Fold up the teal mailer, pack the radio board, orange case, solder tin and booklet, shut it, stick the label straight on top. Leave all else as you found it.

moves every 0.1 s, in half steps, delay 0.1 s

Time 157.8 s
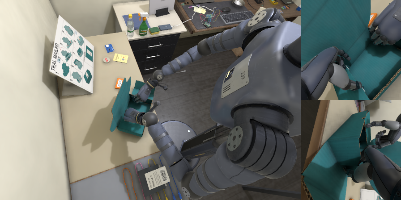C563 R501727358438578507481493402000t516541623i522552626m505552624r488552621l472552609e595650408 L497713320499600501583501445049t517497625i515409625m506456574r490460566l479461559e558660237

R504508499502500512500 Lt499501499
R504510501502502511500
R502514500501502506500i497479489l502497499
R502518500
hold
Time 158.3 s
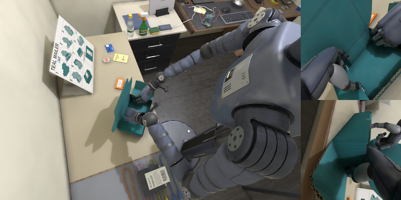C563 R501727357430571508481493402000t516540623i521552625m505552624r488552621l472553609e599653405 L497713320499600501583501445049t516497624i515409625m506456574r490460566l479461559e558660237

Rt504535481i498480490m500492496r500496498l501498499
hold
Lt501502500
hold
hold
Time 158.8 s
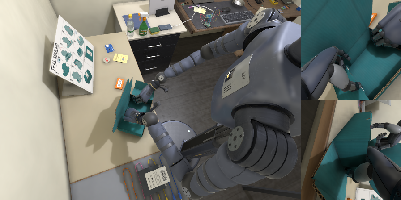C563 R501728357430571508481493402000t516541623i520552625m504552624r488552621l472553609e600654404 L497713320499600501583501445049t516497624i515409625m506456574r490460566l479461559e558660237

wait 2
L498502498
L496500489
L493498479500500500500t501502500
L492498472498502498500
L491496470498504498500
